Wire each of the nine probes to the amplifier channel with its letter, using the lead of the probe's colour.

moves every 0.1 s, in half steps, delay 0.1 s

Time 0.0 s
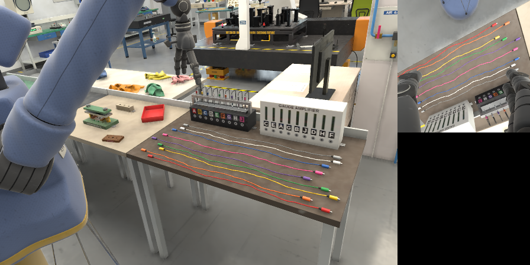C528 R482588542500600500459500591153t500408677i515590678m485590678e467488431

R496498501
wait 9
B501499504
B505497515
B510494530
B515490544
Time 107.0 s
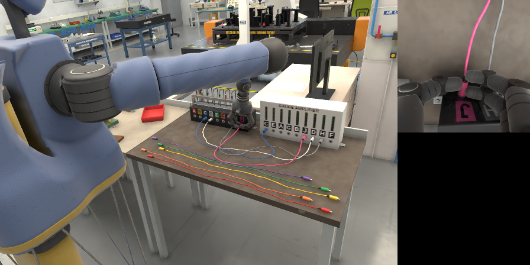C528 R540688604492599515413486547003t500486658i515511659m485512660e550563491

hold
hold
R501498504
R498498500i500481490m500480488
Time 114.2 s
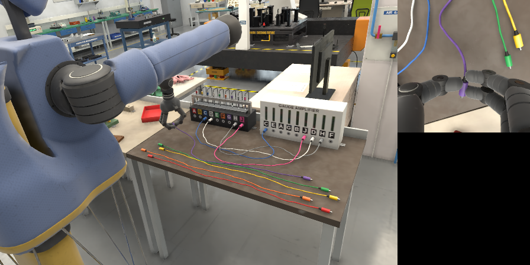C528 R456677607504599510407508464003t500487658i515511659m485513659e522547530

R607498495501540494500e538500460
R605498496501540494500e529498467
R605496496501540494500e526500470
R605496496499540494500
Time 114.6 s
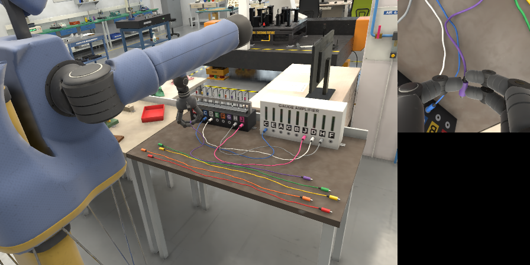C528 R480677607511599508401511493003t500487658i515511659m485513659e529546522

R607496495499540494500
R603496496499538494500
R605498496499540492500
R601500500499540492500e509510491
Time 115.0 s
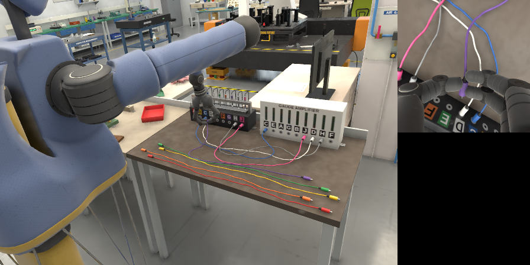C528 R503677606516599503403515522003t500487658i515511659m485513659e534548516

R590516508499538494500e499516504
R573530517499534494500e490528516
R548544523497526496500
R526540524499518496500
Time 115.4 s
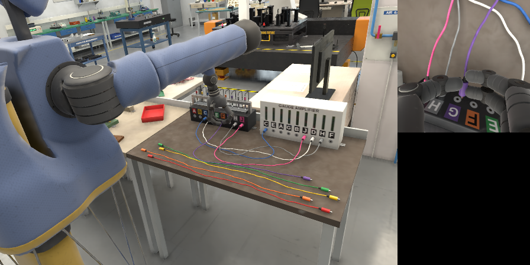C528 R520683609519598497412518544003t500487658i515511659m485513659e533553518

R508524515499510496500
R501506504
hold
hold
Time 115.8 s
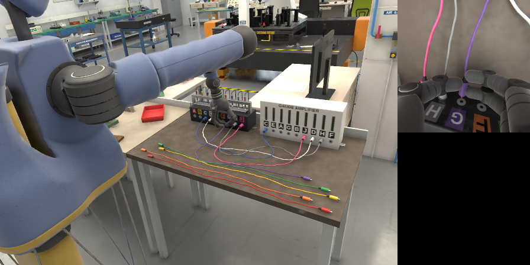C528 R521687611520598496415519548003t500487658i515511659m485513659e531555521

hold
hold
R496498503
hold
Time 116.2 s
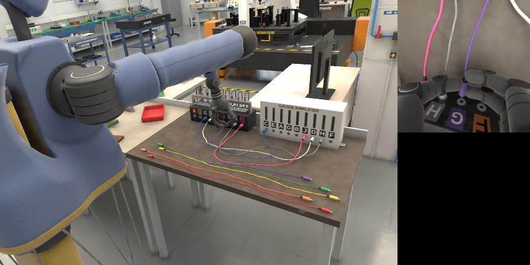C528 R521687611520598496414519548003t500487658i515511659m485513659e531556521

hold
hold
R501500506500500502500
R506504513498502502500
R508502515
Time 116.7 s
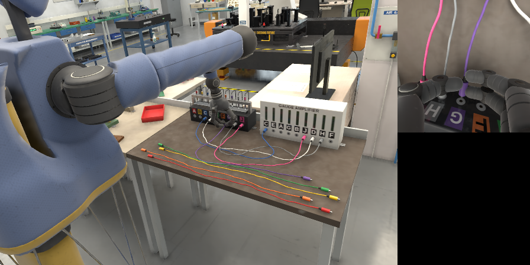C528 R522687612519598496414519548003t500487658i515511659m485513659e530556522

R506498511e490504514
R505496509e494502513
R506496511e492502511
R506500515
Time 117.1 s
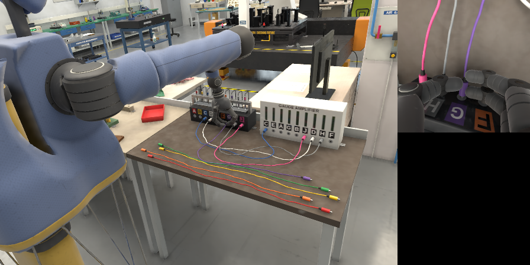C528 R523688614519598495415519549003t500487658i515511659m485513659e529556524

R511496517
R508496513
hold
hold
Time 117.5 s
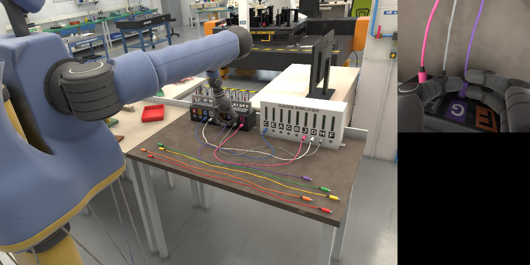C528 R524688615519598495415519549003t500487658i515511659m485513659e528557525

R501496504
R496496499m500480489
Rt500517489i500487493m500485492
R496494499t500505496i500498498m500496497
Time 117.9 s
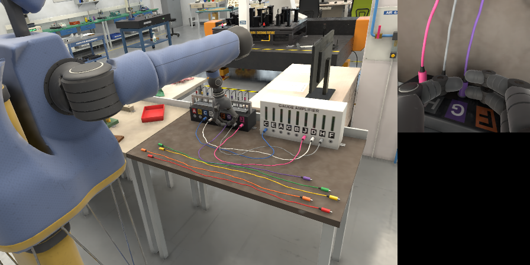C528 R524688615519598495415519549003t500487658i515511659m485513660e528556524

Rt500496500i500505501m500503500
Rt500495500i500506501m500504500
Rt500494500i500506501m500504500
Rt500496501
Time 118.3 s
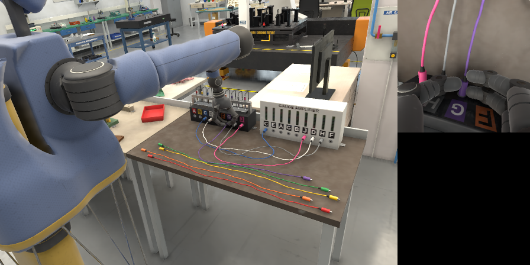C528 R524688615519598495415519549011t500483658i515516659m485516660e529556524

Rt500499500i500501500m500501500
hold
R498496498t500501500i500499500m500499500
R497496496
hold
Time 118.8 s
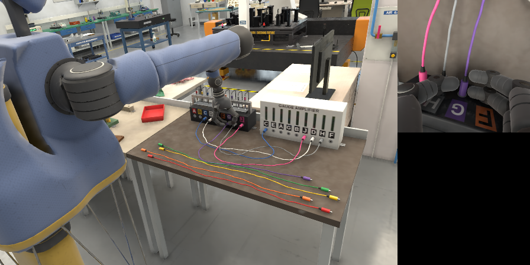C528 R524688615519598495415519549014t500481658i515517660m485517660e529556524

hold
hold
R495476495500502500500t500496500i500504500m500504500
R494454485500506500500e503462493
R500436460502516502500t500497500e516440475
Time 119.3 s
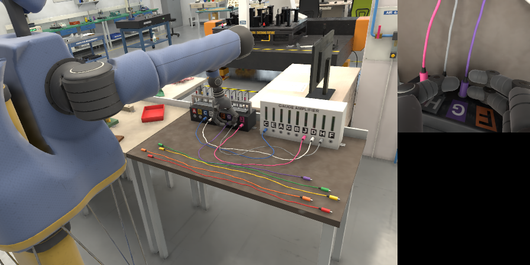C528 R524685614519598495415519550017t500480659i515519660m485518660e530552523

R508432432502528502500e536444446
R527450413503534504500
R541478402503536504500e552478419
R553494401503536504500e546476422
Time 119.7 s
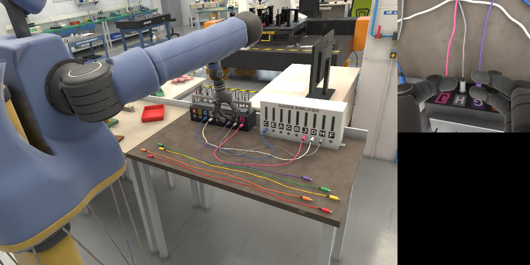C528 R526674602517598495424517563021t500478659i515521660m485521660e537544512

R554498403502536502500e546488418
R552500403502536502500e549506409
R553502401502536502500e548512403
R554498403502536502500e542512406
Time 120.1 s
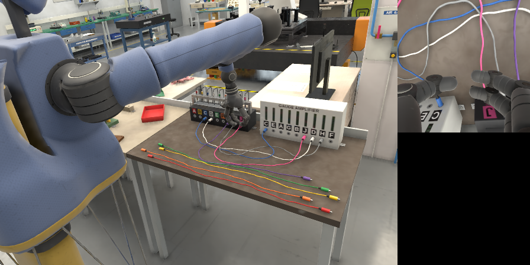C528 R538674582514599493443514581021t500478659i515521660m485521660e548540493

R556500402502536502500e539512401
R554498405504536501500e533512404
R554500403504536499500e529512402
R554498405504534499500e525512401
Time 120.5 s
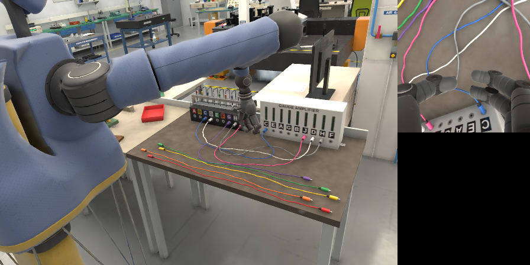C528 R552675559511599493470510595021t500478659i515521660m485521660e558542466

R556498404504534499500e521516402
R556498404502536500500e517514402
R554500403502536500500e513516403
R554500405504534497500e509514401
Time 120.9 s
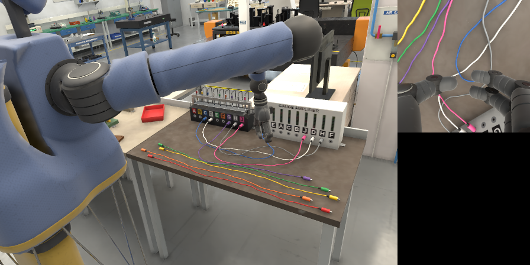C528 R564675538509599493495507600021t500478659i515521660m485521660e562544444

R556498402504536497500e505514402
R554498405504534497500e501518405
R554500405502534498500e499526403
R554506405502534498500
